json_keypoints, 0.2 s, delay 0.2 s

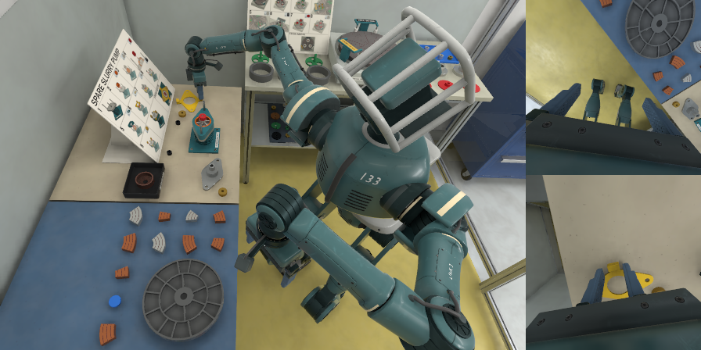R 126 -744 34, -1 0 -100, 37 93 0, 33. L 413 56 247, 0 0 -100, 0 -100 0, 110. Base. Camera 627 235 889, -42 -45 -79, -79 61 8
{"right": {"points": [127.3, -744.8, 153.5, 116.4, -769.0, 33.5, 136.0, -719.5, 33.5]}, "left": {"points": [413.1, 55.8, 367.3, 413.3, -9.3, 247.4, 413.1, 120.7, 247.3]}, "base": [0.0, 0.0, 0.000]}

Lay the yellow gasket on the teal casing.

{"right": {"points": [126.3, -744.4, 149.9, 115.5, -768.5, 29.8, 135.0, -718.9, 29.9]}, "left": {"points": [413.0, 55.7, 367.3, 413.2, -9.4, 247.3, 413.0, 120.6, 247.2]}}
